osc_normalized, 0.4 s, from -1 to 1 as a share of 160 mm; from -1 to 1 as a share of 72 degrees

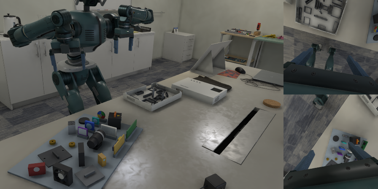R 449 -449 266, 1 12 -99, 67 73 10, 110. L 413 -59 286, 0 0 -100, 0 -100 0, 110. Base. Camera 1276 -1036 578, -54 74 -40, 79 61 7

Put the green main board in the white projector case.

[0.114, -0.001, 0.096, -0.062, 0.008, -0.047, -1.00, 0.000, 0.000, 0.000, 0.000, 0.000, 0.000, -1.00, 0.000, 0.000, 0.000]
